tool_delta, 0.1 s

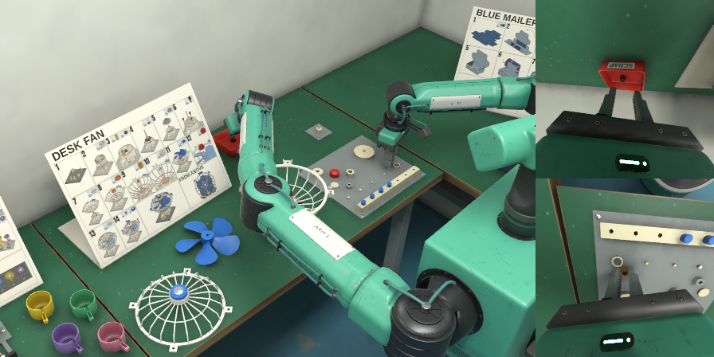R 356 1142 1401, 0 100 0, -55 0 -84, 14. L -65 1084 1453, -25 79 56, -89 4 -45, 32. Base. Camera 1168, 1 65 76, 100 -1 0

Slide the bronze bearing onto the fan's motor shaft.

R498506483500500500486 L524513456499510477510 B500500500
